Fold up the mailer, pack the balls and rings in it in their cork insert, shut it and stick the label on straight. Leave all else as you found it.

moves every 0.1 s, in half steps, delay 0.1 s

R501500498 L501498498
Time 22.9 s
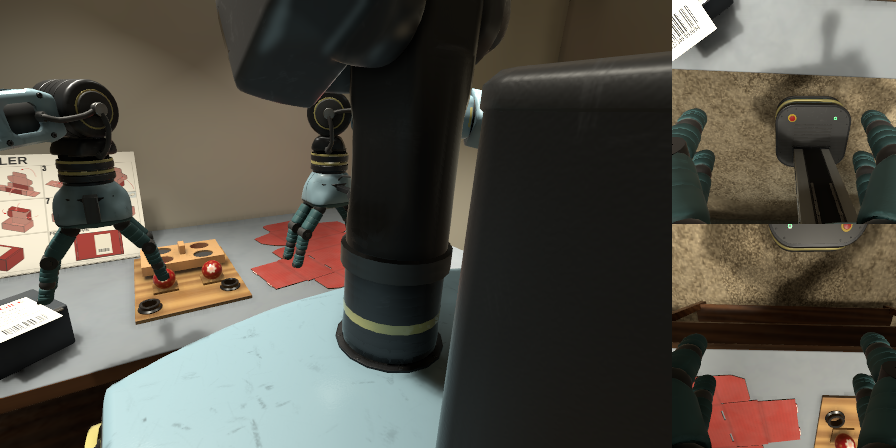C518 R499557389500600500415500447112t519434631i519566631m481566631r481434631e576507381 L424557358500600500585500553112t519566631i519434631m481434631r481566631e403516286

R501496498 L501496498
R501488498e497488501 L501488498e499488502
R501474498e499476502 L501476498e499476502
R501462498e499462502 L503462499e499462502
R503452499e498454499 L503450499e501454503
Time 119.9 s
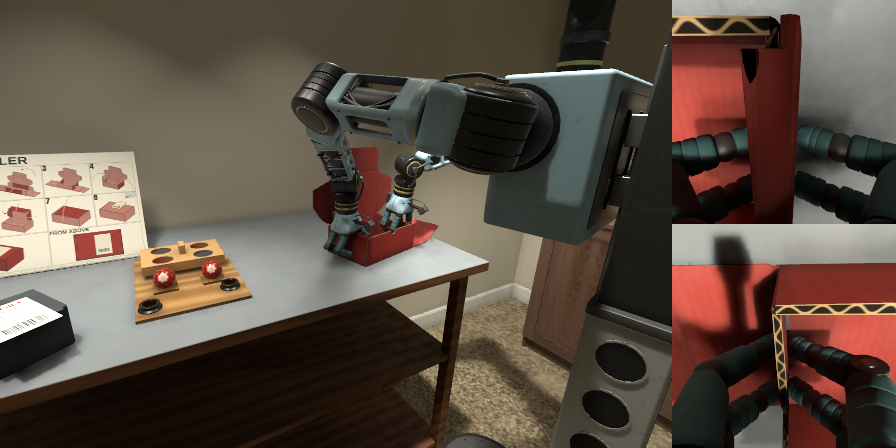C518 R549591508490599510428500431000t519494630i519508627m481508626r481494626e627512510 L512596472506600505429508430012t519513606i519485606m481485606r481512604e498496408

L490498491487500513500i500508494m500508494r500493496e509508511
L492500491490500511500t500498497r500495497e506512508
L496504494496502505500i500507495m500507495r500497498e501510503
L499508497503502499500t500500498i500507494
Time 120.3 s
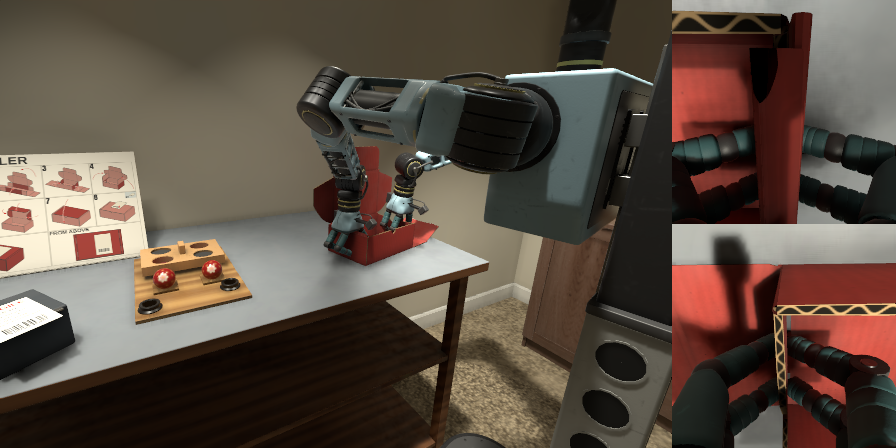C518 R549591508490599510428500431000t519494630i519508627m481508626r481494626e627512510 L511596471498600497429497430009t519511605i519486606m481485606r481509604e499498410

L502510501506500496500i500506495m500506495
L502514501r500498498
L502512501503500499500t500500498r500498498
Lt500499498
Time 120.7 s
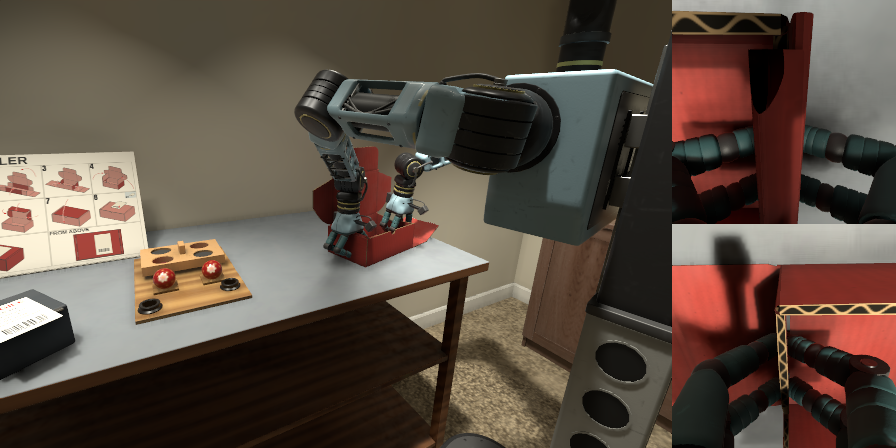C518 R549591508490599510428500431000t519494630i519508627m481508626r481494626e627512510 L511597471499600500429499430010t519512606i519486606m481486606r481509604e498499409

Lt500493497i500510495m500510495r500492497
Li500510494m500510494r500491496
Li500509495m500509495
Lt500497499i500507496m500507496r500494497
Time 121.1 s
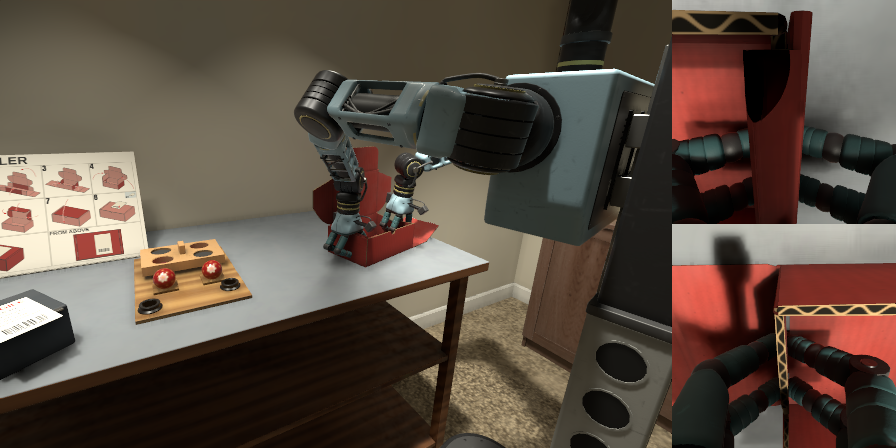C518 R549591508490599510428500431000t519494630i519508627m481508626r481494626e626512510 L511597471500600501429500430004t519509605i519489605m481488605r481508604e498499409

Rt500502500i500498501m500497500r500503500
Rt500481506i500518508m500517508r500482509
Rt500457505i500538508m500537508r500461509 Li500507495m500507495
Rt500448501i500553503m500554504r500445504
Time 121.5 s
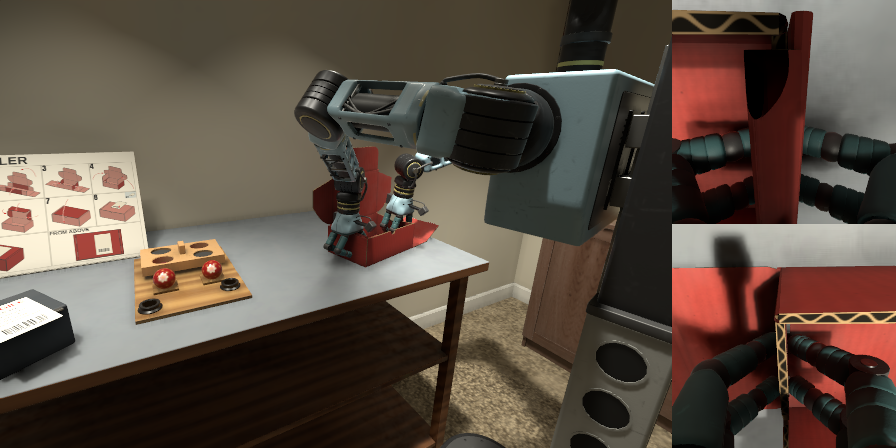C518 R549592507490599510428500430008t519490632i519514631m481514630r481488630e626512510 L511597471500600500429500430004t519509606i519489606m481488606r481508604e498499409

Rt499455500m500543499
Rt499468496i500529496m500530496r500469496
Rt499479494
Rt500484494i500508497r500493498
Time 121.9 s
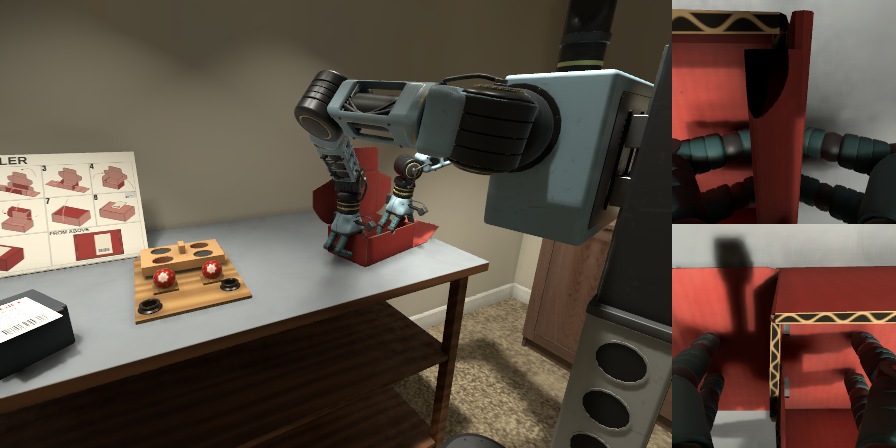C518 R549592508491599510428500431105t518440633i519561633m481561632r481438633e626512510 L511597471500600500429500430004t519509606i519489606m481488606r481508604e498499409

R500496500t500496497i500499498m500497499r500502499 Lt500498499i500506496m500506496r500495498
R500462500494500504500t500513500i500490499m500489499r500511499 Lt500499500i500504497m500504497r500497499
R501422503489500509500t500516502i500488500 Lt500501500i500502498m500502498r500498500
R508394509478498516500t500515501i500487500m500489499r500511499 Lt500501501i500501499m500501499r500499501
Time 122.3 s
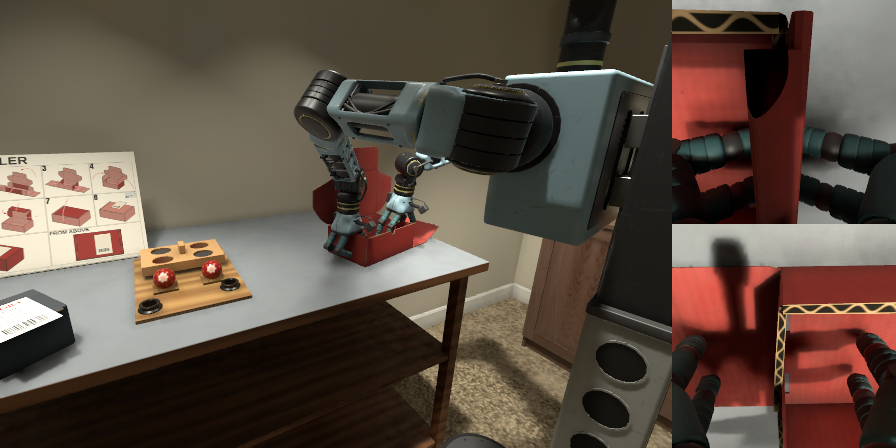C518 R549589508489599508428498431106t518438630i519560631m481559631r481441632e627512510 L511597471500600500429500430005t519509606i519488606m481488606r481509604e498499409

R517390518467496523500t500514501i500488500m500488500r500511500 Lt500501501r500499501
R538410538462496527500t500513497i500488497m500488496r500512497
R560436560458496531500t500508498i500493500m500493500r500507500 Lr500498500
R578466576458496531500t500514500i500477499m500477499r500523499
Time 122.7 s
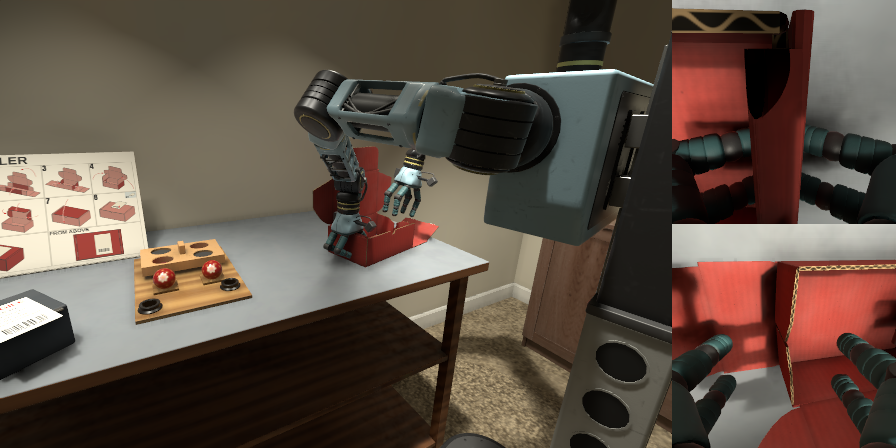C518 R553571511475596489431475432074t518456630i519546630m481545630r481454630e640508511 L511597472500600501429500430007t519511607i519488606m481488606r481509606e498499409

R586486585457496530500t500503497i500496497m500496498r500504497 Lr500498499
R588500586459496529500t500508499i500487498m500487498r500514498
R586506585459496529500t500496497i500506496m500507496r500494496 Li500501500
R572528570467498525500t500500499i500499499m500499499r500501499 Lm500501500
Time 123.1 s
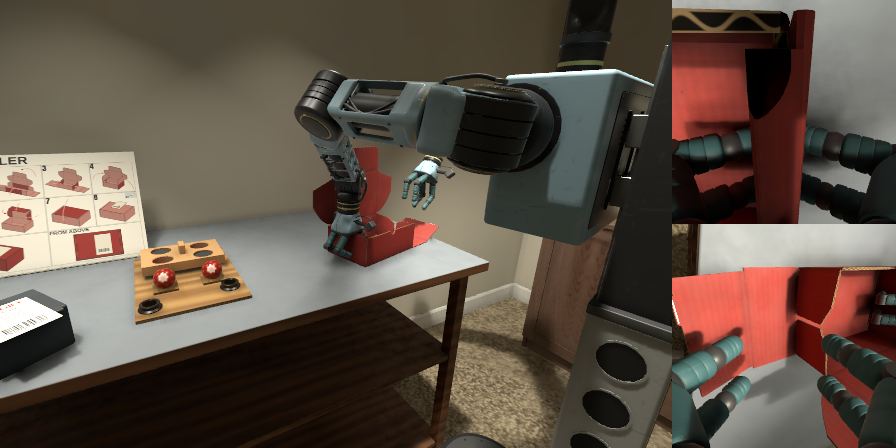C518 R568568526459584464440446441055t518463628i519534628m481534628r481466629e656511509 L511597472500600501429500430007t519511607i519488606m481488606r481509605e498499409

R553556551475498519500t500495498i500507498m500507498r500493498
R527584526482500515500r500495498e474536502
R505594504484500516500
R478574478490500511500
